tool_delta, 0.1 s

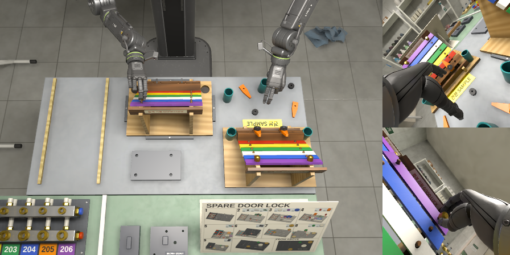R -166 1020 477, -2 60 -80, 26 -77 -58, 11, tips 13 27 104, 20 50 105, 6 52 105, -9 36 47, -18 35 43. L 290 1095 538, 0 100 -10, 19 10 98, 81, tips 13 11 103, 20 -89 104, 6 -90 105, -8 -33 56, -18 -33 50. Base. Camera 1246, 0 94 34, 100 0 0

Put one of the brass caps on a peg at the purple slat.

R501500508500500500489t501510497i499497499m500494498r500499500l500500500 L500500500500500500500t500500500i500500500r500500500l500500500 B500500500
